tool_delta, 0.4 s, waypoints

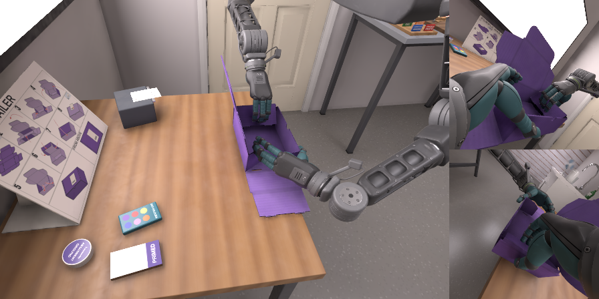R 128 494 683, 1 100 -6, 15 -6 -99, 39, tips 15 16 124, 21 69 125, 4 71 125, -12 67 122. L 161 476 522, -16 19 97, 95 29 10, 96, tips 15 18 120, 21 -112 121, 6 -113 121, -6 -113 119. Base. Camera 1275, 2 69 72, 100 -2 0

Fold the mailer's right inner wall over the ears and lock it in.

R502491519507500500487t500506500i500493500m500493500r500499500 L495503504499501497500t500500500i500501500m498500499r494506503 B500500500
